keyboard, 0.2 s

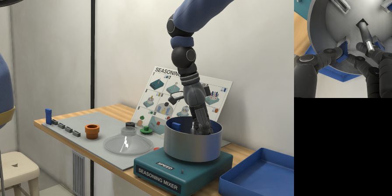R 210 369 994, 34 94 -6, 5 4 100, 18, tips 0 -13 176, 15 38 178, -15 17 178. Base. Camera 523, 1 25 97, 100 -5 0

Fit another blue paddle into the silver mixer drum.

> z6 thumb 0 -1 -1 middle 0 2 0
